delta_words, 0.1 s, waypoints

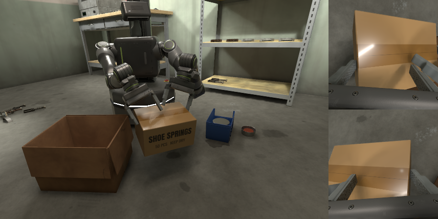R -79 308 666, 48 81 -34, -82 28 -49, 110. L 40 301 736, -30 89 -33, -89 -39 -24, 110. Camera 616, -2 39 92, 100 4 0

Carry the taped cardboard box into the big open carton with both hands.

R left 18 up 88 away 4 tipnear 1 cw 1 tipleft 2 close 1 L left 28 up 91 near 4 tipnear 3 cw 3 tipleft 4 close 1
